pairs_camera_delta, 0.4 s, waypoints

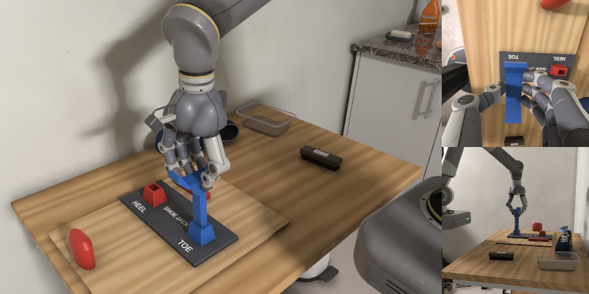R -45 49 747, -2 86 51, -66 -39 64, 26, tips 0 -29 175, 30 21 178, 0 21 178, -30 21 178. Base. Camera 588, -1 -87 -49

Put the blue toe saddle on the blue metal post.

position x=+0 y=+10 z=+5 grip=-15 thumb thumb_x=+0 thumb_y=+24 thumb_z=-9 index index_x=+0 index_y=-14 index_z=-5 middle middle_x=+0 middle_y=-13 middle_z=-4 ring ring_x=+0 ring_y=-13 ring_z=-4 | base forward=+0 left=+0 turn_left=+0.0
